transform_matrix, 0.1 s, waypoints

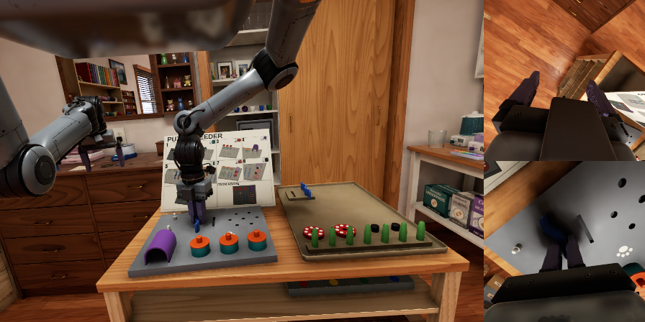R 366 0 35, 0 0 -100, -39 -92 0, 16. L 543 326 193, 28 8 -96, 30 -95 1, 94. Base. Camera -300 -103 361, 97 -6 -23, -8 -99 -8
right matrix: 0.921 -0.390 0.000 0.366 -0.390 -0.921 0.000 0.000 0.000 0.000 -1.000 0.035; gripper: 0.016
left matrix: 0.911 0.298 0.284 0.543 0.286 -0.954 0.084 0.326 0.296 0.005 -0.955 0.193; gripper: 0.094
base: 0.000 0.000 0.000

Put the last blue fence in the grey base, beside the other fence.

right matrix: 0.921 -0.388 -0.001 0.366 -0.388 -0.921 0.001 0.000 -0.002 -0.001 -1.000 0.039
left matrix: 0.911 0.298 0.284 0.542 0.286 -0.954 0.084 0.326 0.296 0.005 -0.955 0.194
base: 0.000 0.000 0.001
